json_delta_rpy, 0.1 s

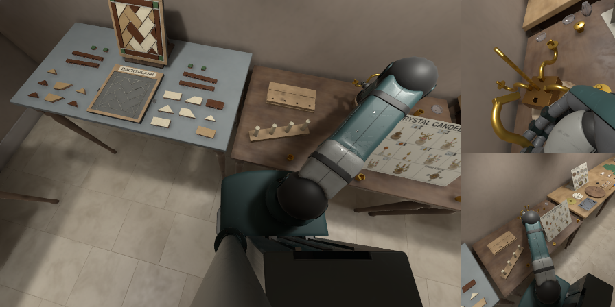R 630 -491 170, 93 -7 -35, -25 -83 -50, 5, tips 16 31 124, 24 52 125, 7 51 125. Base. Head 0 69. Camera -4 173 873, 36 0 -93, 0 -100 0

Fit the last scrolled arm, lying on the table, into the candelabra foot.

{"arm": {"position": {"x": 5.5, "y": -4.0, "z": -1.6}, "rotation": {"roll": 3.6, "pitch": -4.6, "yaw": -3.4}, "grip": 0.00}}
